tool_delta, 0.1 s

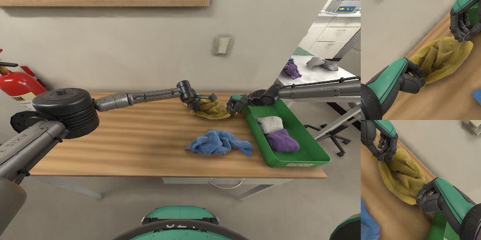R 268 453 452, -10 100 3, -28 -5 96, 0, tips 18 44 122, 22 60 125, 4 59 125, -13 54 122, -28 56 109. L 83 455 466, 8 100 0, -32 3 -95, 0, tips 16 -43 122, 22 -58 125, 4 -57 124, -12 -54 122, -28 -56 109. Base. Head 0 43. Camera 1317, 0 75 66, 100 0 0

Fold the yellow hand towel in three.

R504510458493500500499t501519491i499484494m500492497r500500500l500499500 L497504458508500497500t502480491i498515494m501506498r500500500l501501500 B500500500
